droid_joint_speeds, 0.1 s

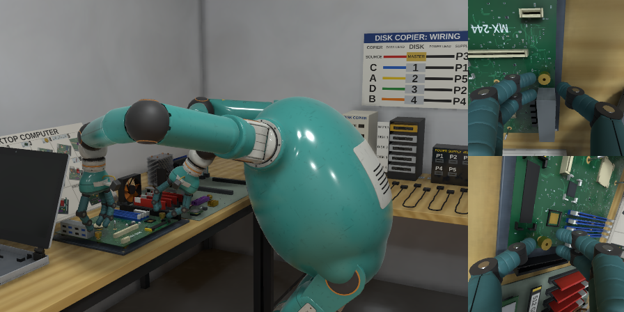R joints 127 8 -86 108 -119 93 -62, 369 177 47, 56 11 -82, 80 16 58, 24, tips 0 -21 146, 12 20 147, -12 20 147. L joints 121 103 -100 114 -79 73 115, 453 384 60, 5 -3 -100, 16 99 -2, 25, tips 0 22 146, 12 -20 147, -12 -19 146. Torso joints 377. Base. Camera -416 1470 500, 39 -90 -19, -92 -40 -1

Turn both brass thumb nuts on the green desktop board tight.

[0.00, 0.00, 0.00, 0.00, 0.00, 0.00, 0.00, 0.81, 0.000, 0.000, 0.000, 0.000, 0.000, 0.000, 0.000, 0.000, 0.000, -0.18, 0.48, -0.01, 0.00, 0.50, -0.73, 0.25, 0.69, 0.000, 0.000, 0.000, 0.000, 0.000, 0.000, 0.000, 0.000, 0.000, 0.000, 0.000, 0.000, 0.00]
